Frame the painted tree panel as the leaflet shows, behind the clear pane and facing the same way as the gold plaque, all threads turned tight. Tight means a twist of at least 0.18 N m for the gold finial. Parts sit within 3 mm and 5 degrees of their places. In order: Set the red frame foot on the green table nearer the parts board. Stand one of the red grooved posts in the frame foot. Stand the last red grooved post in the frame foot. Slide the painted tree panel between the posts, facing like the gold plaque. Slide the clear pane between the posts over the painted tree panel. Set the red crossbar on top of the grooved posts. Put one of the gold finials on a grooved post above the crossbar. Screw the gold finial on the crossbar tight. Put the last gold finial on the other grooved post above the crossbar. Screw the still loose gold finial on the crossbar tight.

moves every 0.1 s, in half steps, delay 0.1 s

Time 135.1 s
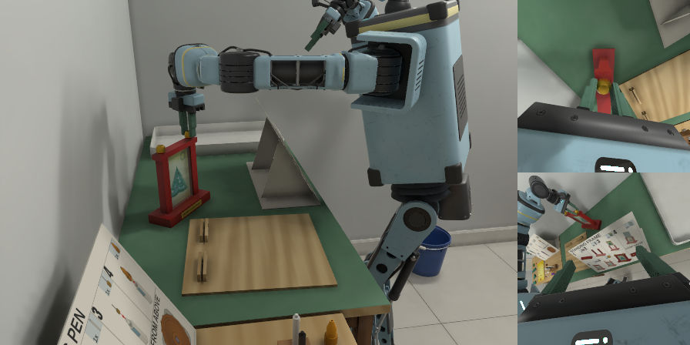C522 R546548670437567462492543590110e630561724 L447606588500600501571501430025e491548524

L500502500500610500500
L499500498500610500500e502498499
L499500498500610500500
L500502500500610500500
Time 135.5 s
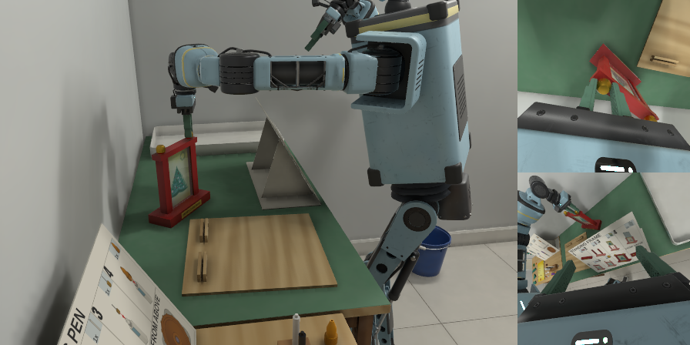C522 R546548670437567462491543590110e630561724 L447606588500600501496501400025e491549524

L500502500500610500500e500500500
L500502500500610500500
L500502500500610500500
L500502500500610500500e500498500
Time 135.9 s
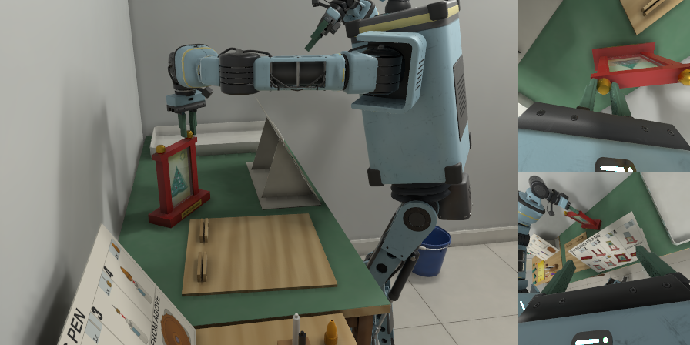C522 R546548670437567462492543590110e630561724 L447606588500600501423500436025e491549524

L500500500501610502500
L500502500500610500500
L498500501500610500500
L500502500500610500500e500498500
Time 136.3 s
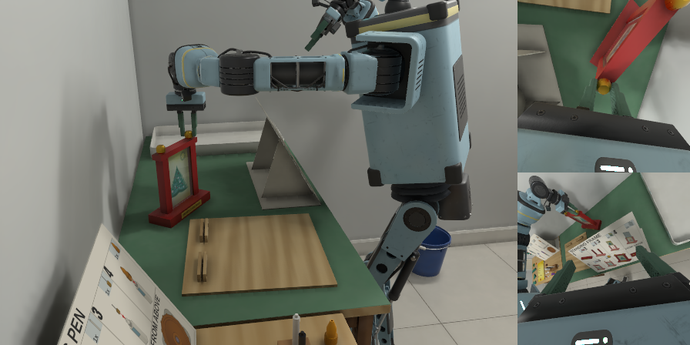C522 R546548670437567462492543590110e630561724 L446606588500600501401500514025e491549524

L500502500500610500500
L500502500502610499500
L500500500502610499500e500500500
L500500500501610502500
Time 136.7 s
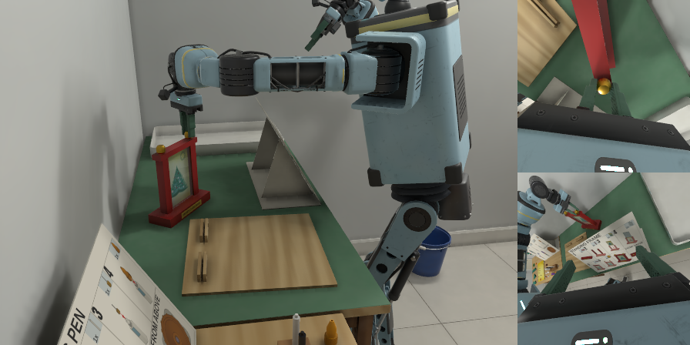C522 R546548670437567462492543590110e630561724 L446606588500600501443499582025e491549524

L500502500501610502500
L500502500500610500500e501500502
L500502500500610500500
L500500500500610500500
